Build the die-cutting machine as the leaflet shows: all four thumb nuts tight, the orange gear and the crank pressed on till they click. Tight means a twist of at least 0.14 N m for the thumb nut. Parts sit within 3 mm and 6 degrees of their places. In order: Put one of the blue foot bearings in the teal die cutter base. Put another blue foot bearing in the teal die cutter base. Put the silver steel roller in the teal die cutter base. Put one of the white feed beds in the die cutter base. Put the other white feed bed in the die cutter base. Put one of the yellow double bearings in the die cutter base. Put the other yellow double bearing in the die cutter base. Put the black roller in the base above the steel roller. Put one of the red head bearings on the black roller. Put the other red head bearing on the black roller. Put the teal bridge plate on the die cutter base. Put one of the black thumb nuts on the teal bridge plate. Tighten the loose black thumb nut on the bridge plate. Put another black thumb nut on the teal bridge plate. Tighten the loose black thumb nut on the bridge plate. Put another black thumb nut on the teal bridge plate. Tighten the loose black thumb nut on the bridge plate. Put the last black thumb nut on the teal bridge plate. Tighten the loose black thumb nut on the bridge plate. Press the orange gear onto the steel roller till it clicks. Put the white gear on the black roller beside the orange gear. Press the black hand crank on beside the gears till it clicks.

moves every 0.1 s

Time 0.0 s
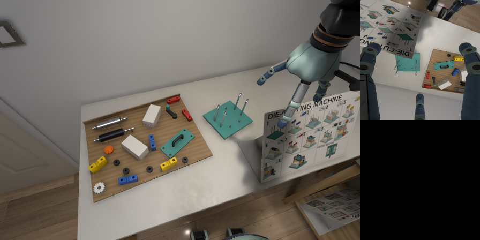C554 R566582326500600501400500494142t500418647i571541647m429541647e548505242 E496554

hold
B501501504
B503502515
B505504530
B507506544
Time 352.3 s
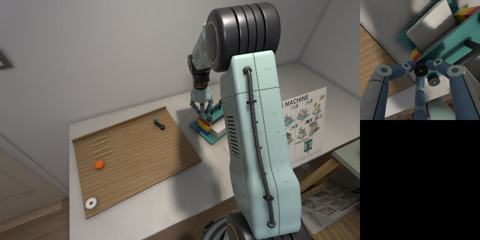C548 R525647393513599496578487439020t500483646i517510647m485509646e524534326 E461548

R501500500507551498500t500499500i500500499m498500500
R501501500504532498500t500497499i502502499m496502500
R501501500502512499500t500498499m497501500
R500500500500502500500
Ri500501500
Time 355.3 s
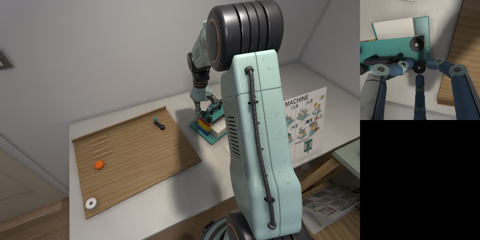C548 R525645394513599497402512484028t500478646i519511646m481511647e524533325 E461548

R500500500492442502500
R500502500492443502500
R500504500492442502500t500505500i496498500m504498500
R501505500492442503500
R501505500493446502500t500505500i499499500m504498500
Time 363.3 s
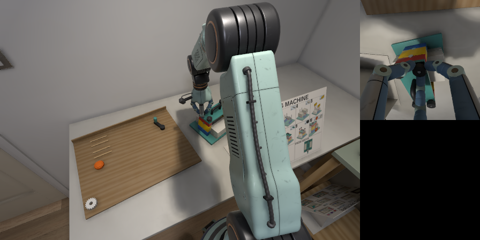C548 R525647394514599496520501598020t500482646i515509645m485510647e524534326 E461548

R500500500508556497500
R500500499508557498500
R500500499508557498500
R500500500506544498500
R499500500503521498500
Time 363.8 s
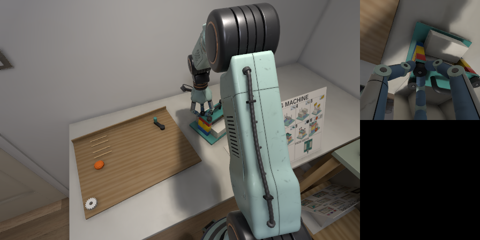C548 R525647394513599495590490543020t500483645i515510646m485511647e524534327 E461548

R499500499501505499500i491495496m511490493
hold
hold
R500500500501507500500t500510496i484492492m516486489
R500500500502515499500t500514493i480489488m520483485
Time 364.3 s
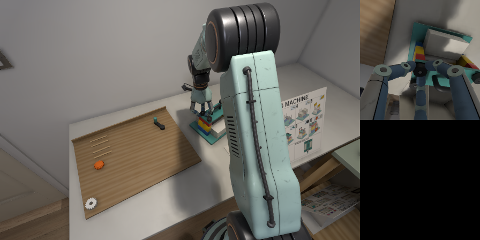C548 R525647394513599496593489534019t500483645i515510646m486511647e524534327 E461548

R500500500502518499500i479489488
R499500500502518499500i480490488m520483485
R499500499503518499500i481490489
R499500499503518499500i480490489m519483486
R499500500502518499500
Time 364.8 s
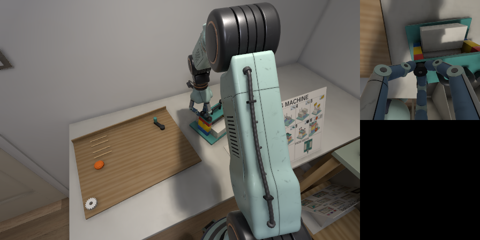C548 R525647394513599495599487501019t500483645i515509646m487512646e524534327 E461548

R499500500502517499500
R500500500502513499500
R500500500502509499500i479492488m518480485
R499500500501506499500
R499500500501506499500i477492487m517480486
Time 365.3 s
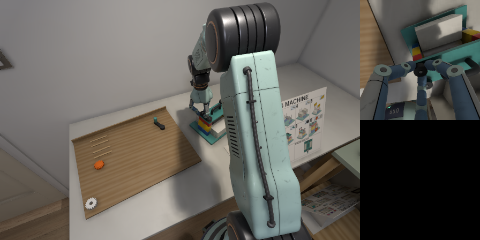C548 R525647393513599496597486481019t500483645i516509646m488512646e524534327 E461548

R499500500501506499500
R499500500501506500500
R500500500500507500500t501513494i477493487m517479485
R500500500500507499500
R499500500501506499500
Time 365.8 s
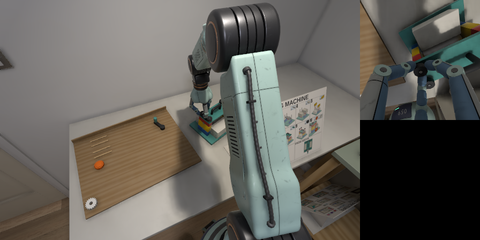C548 R525647393513599495594486470019t500483645i515509646m488512646e524534327 E461548

R499500500501506499500t501513494i476494487m516478486
R499500500501507499500
R500500500500500500500
Rt501513494m515477486
hold
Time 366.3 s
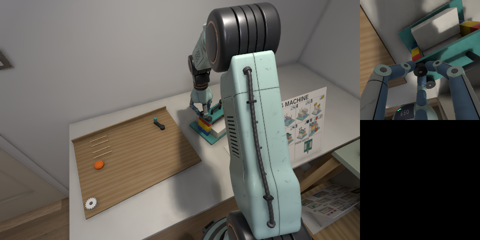C548 R525647393513599496594486468019t500483645i514511646m487512646e524534327 E461548

hold
hold
Rt501513494i480491488m516480486
Rt500506497i490496495m509491494
R499499500t500499500i501500500m499500500
Rt500498500i502501500m498501500
Rt500498500i501501500m497500500
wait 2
R499492500t500501500
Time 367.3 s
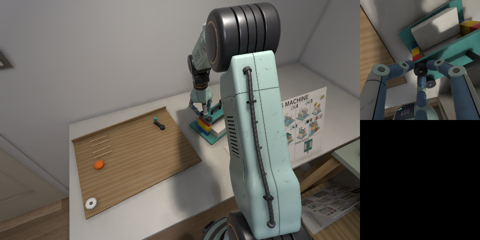C548 R525647393513599495593486467025t500480645i517512647m484513646e524534326 E461548

R496485498500499500500
R487484494500496500500i499500499
R475489489499492500500t500494501i505503500m494503500
R463498484498488500500t500488501i510504500m489504500
R455505480498486501500t500488501i510504500
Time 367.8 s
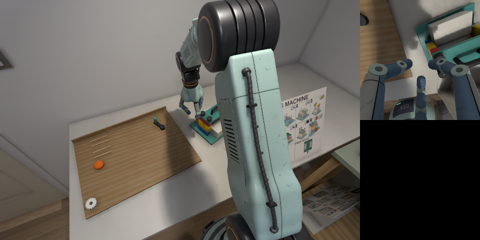C548 R512642388514599496597486481038t500473646i522515646m478515646e520531321 E461548

R451509478498485501500i507502500m493502500
R451509478498485501500
R451509478498484501500m498500500
R451509478498484501500
R451509478498485501500
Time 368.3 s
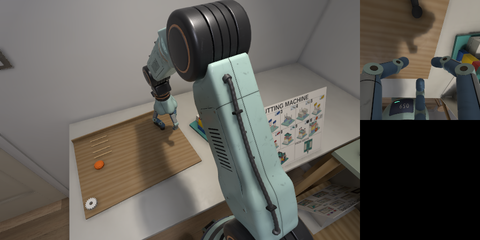C548 R485647376514599497598486511047t500468646i527516646m472516646e509531317 E461548

R451509479498485501500
R450509479498484501500
R450509478498484502500i501500500
R450509478498485502500
R451509477498485501500
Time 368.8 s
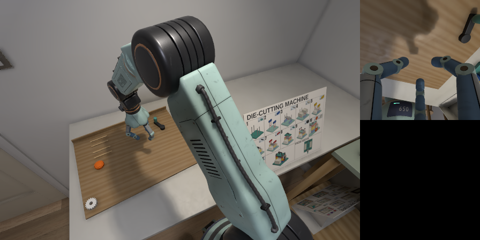C548 R458652364514599498591488539048t500468646i528516646m472516646e496536315 E461548

R452509478498485501500
R451510478498484501500
R450510479498485501500
R450509478498485501500
R451509478498484501500
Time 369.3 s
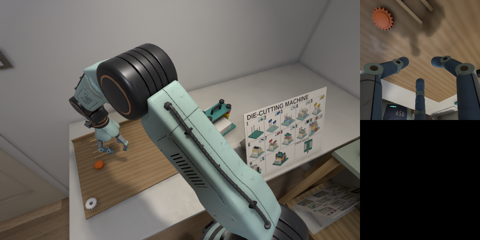C548 R431657352514599498576491564048t500468646i528516646m472516646e481545311 E461548

R452509479498485501500
R456508481498487501500
R461508483499488501500
R471506487499491501500
R481503492499494501500
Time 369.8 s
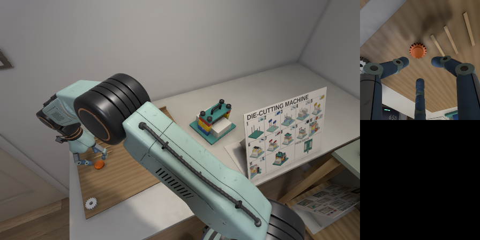C548 R411661344514599499560493580048t500468646i528516646m472516646e469557307 E461548

R491501496500497501500
hold
hold
hold
R501509501
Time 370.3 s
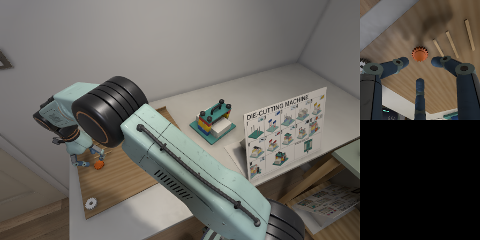C548 R409661343513599499559493581048t500468646i528516646m472516646e468558307 E461548

R502518501
R502525500
R501526500
R501523500
R501516500
